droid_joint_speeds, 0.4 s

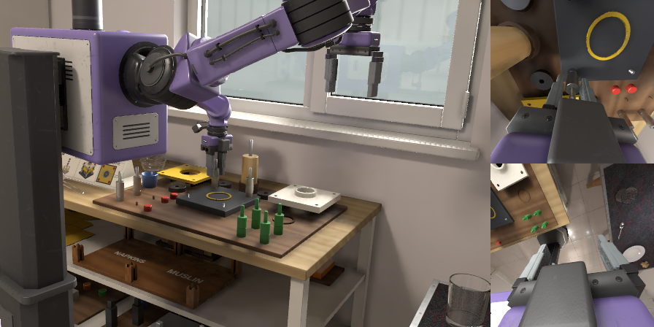R joints 161 65 35 99 -22 -123 66, 450 -400 419, 0 0 -100, 0 -100 0, 94. L joints 100 15 44 66 -41 -67 -40, 596 147 89, -1 0 -100, -99 10 1, 33. Torso joints 825. Base. Camera -537 -947 515, 74 63 -24, 66 -75 4

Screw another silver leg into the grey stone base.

[0.00, -0.01, 0.00, -0.01, 0.01, -0.01, 0.00, 0.00, 0.19, -0.18, -0.39, 0.05, 0.41, 0.25, 1.83, 0.65, -0.004, 0.000, 0.000, 0.000]
